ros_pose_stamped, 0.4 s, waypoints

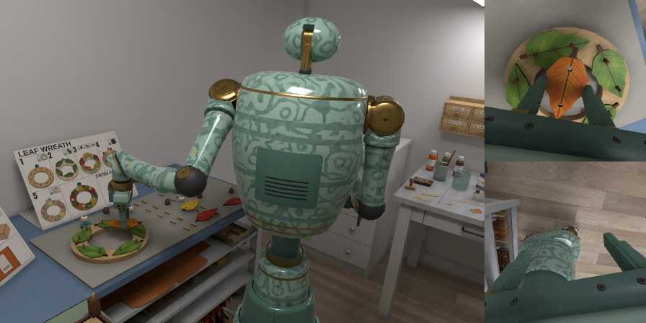R 362 -196 789, 0 0 -100, 0 -100 0, 110. L -108 540 886, 1 0 -100, -92 -39 -1, 54. Base. Camera -1131 -106 1530, 92 22 -33, 25 -97 6
right_pose: {position: {x: 0.3616, y: -0.1957, z: 0.7889}, orientation: {x: -1.000, y: 0.000, z: 0.000, w: 0.000}}
right_gripper: {position: 0.1100}
left_pose: {position: {x: -0.1076, y: 0.5404, z: 0.8855}, orientation: {x: -0.835, y: 0.550, z: -0.002, w: 0.004}}
left_gripper: {position: 0.0539}
base: {forward: 0.0000, left: 0.0000, turn_left: 0.000}

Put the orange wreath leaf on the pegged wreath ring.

right_pose: {position: {x: 0.3619, y: -0.1957, z: 0.7887}, orientation: {x: -1.000, y: 0.000, z: 0.000, w: 0.000}}
left_pose: {position: {x: -0.2033, y: 0.5285, z: 0.8782}, orientation: {x: -0.869, y: 0.495, z: -0.002, w: 0.003}}
left_gripper: {position: 0.0440}
base: {forward: 0.0001, left: -0.0001, turn_left: 0.000}
